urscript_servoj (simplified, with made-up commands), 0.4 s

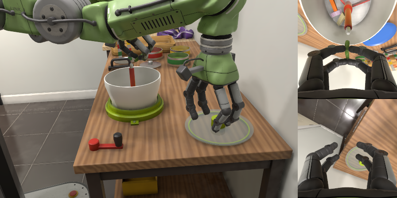R joints 30 13 57 33 133 130 -3, 527 -456 118, 0 1 -100, -28 96 1, 46, tips 18 -31 147, 18 31 147, -18 31 146, -18 -31 146. L joints -52 12 33 75 89 146 99, 478 -102 170, 43 26 -87, -51 86 1, 5, tips 18 9 131, 18 -11 131, -18 -6 130, -18 6 130. Torso joints 739. Base. Camera 264 -887 410, 25 86 -44, 95 -30 -5
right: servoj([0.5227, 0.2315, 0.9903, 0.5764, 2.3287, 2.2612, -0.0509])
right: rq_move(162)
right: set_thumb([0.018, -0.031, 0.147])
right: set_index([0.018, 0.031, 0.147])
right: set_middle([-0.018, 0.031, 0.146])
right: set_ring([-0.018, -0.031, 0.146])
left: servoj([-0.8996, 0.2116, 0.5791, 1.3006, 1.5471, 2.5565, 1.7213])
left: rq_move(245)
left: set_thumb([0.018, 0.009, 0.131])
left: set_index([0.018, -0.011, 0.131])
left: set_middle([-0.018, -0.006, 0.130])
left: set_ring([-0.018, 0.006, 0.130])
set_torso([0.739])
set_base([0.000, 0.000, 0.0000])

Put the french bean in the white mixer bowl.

right: servoj([0.5237, 0.2341, 0.9875, 0.5748, 2.3303, 2.2601, -0.0512])
right: set_middle([-0.018, 0.030, 0.146])
right: set_ring([-0.018, -0.030, 0.146])
left: servoj([-0.8968, 0.2371, 0.3837, 1.3410, 1.7446, 2.3305, 1.9628])
left: rq_move(255)
left: set_thumb([0.018, 0.007, 0.129])
left: set_index([0.018, -0.007, 0.129])
left: set_middle([-0.018, -0.001, 0.128])
left: set_ring([-0.018, 0.002, 0.128])
